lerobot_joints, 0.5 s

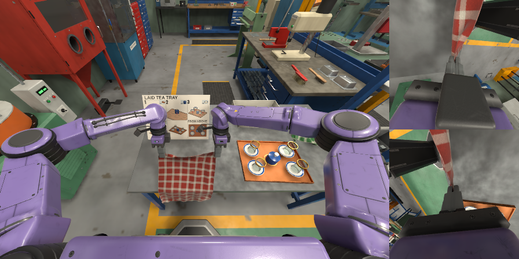R joints 102 30 64 94 88 97 -64, 441 -110 983, -35 0 -94, 94 0 -35, 2. L joints 92 41 77 98 -38 -110 0, 439 157 983, -35 0 -93, -93 0 35, 3. Torso joints 830. Base. Head 0 50. Camera 127 0 1541, 64 0 -77, 0 -100 0
{"right_j1.pos": 102.4, "right_j2.pos": 30.0, "right_j3.pos": 63.9, "right_j4.pos": 94.2, "right_j5.pos": 88.3, "right_j6.pos": 96.9, "right_j7.pos": -64.3, "right_grip.pos": 2, "left_j1.pos": 91.5, "left_j2.pos": 41.1, "left_j3.pos": 77.5, "left_j4.pos": 97.7, "left_j5.pos": -37.8, "left_j6.pos": -109.5, "left_j7.pos": 0.1, "left_grip.pos": 3, "t1.pos": 829.8, "forward.pos": 0.0, "left.pos": 0.0, "turn_left.pos": 0.0, "pan.pos": 0.1, "tilt.pos": 50.0}

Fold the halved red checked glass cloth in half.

{"right_j1.pos": 99.5, "right_j2.pos": 20.0, "right_j3.pos": 63.0, "right_j4.pos": 71.4, "right_j5.pos": 88.2, "right_j6.pos": 98.9, "right_j7.pos": -76.9, "right_grip.pos": 0, "left_j1.pos": 90.3, "left_j2.pos": 30.3, "left_j3.pos": 78.0, "left_j4.pos": 75.2, "left_j5.pos": -39.5, "left_j6.pos": -110.0, "left_j7.pos": -11.1, "left_grip.pos": 3, "t1.pos": 829.8, "forward.pos": 0.0, "left.pos": 0.0, "turn_left.pos": 0.0, "pan.pos": 0.2, "tilt.pos": 50.0}
